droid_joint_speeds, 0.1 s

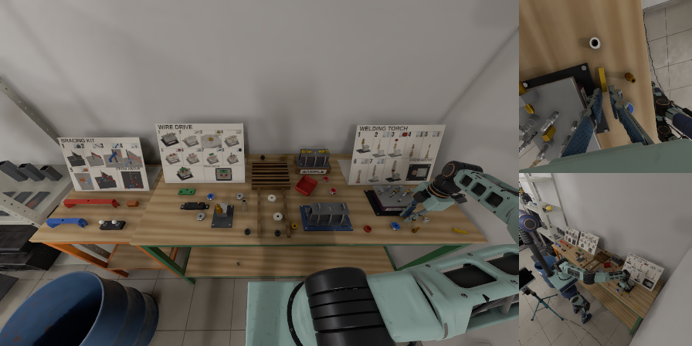R joints 85 78 63 71 -69 69 -112, 387 -504 35, 0 0 -100, -100 -1 0, 16. Torso joints 446. Base. Camera -1 136 731, 68 0 -74, 1 -100 0

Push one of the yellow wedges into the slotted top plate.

[0.00, 0.02, -0.03, 0.02, -0.01, -0.04, 0.01, 0.88, 0.000, 0.000, 0.000, 0.00]
